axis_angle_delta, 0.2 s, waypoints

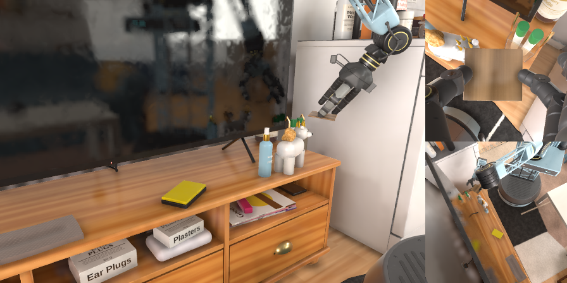R 368 -451 188, 57 -13 -81, -27 -96 -4, 67, tips 0 -47 177, 30 94 176, 0 43 178, -30 95 177. Camera 544 638 391, 18 -94 -29, -98 -19 0

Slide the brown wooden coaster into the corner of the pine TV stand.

position: -1.7 -2.2 -3.5; rotation: -0.03 0.57 -0.82 3.6; gripper: 5.2; thumb: 0.0 1.5 -0.3; index: 0.0 0.0 0.0; middle: 0.0 -2.2 -0.5; ring: 0.0 0.0 0.0
